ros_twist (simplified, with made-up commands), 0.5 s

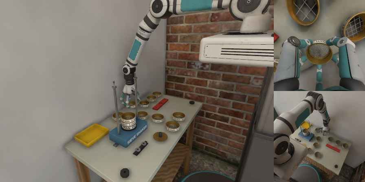R 650 8 59, 0 0 -100, 100 0 0, 72, tips 0 -44 146, 42 -14 146, 26 35 146, -26 36 146, -42 -14 146. Base. Camera 20 763 543, 56 -74 -37, -81 -59 -4

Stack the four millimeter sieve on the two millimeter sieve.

twist: {linear: {x: -0.074, y: 0.011, z: 0.042}, angular: {x: 0.00, y: 0.00, z: 0.03}}
gripper: {position: 0.058}
thumb: {thumb_x: 0.000, thumb_y: 0.000, thumb_z: 0.000}
index: {index_x: 0.000, index_y: 0.000, index_z: 0.000}
middle: {middle_x: 0.000, middle_y: 0.000, middle_z: 0.000}
ring: {ring_x: 0.000, ring_y: 0.000, ring_z: 0.000}
little: {little_x: 0.000, little_y: 0.000, little_z: 0.000}
cmd_vel: {linear: {x: 0.000, y: 0.000}, angular: {z: 0.000}}
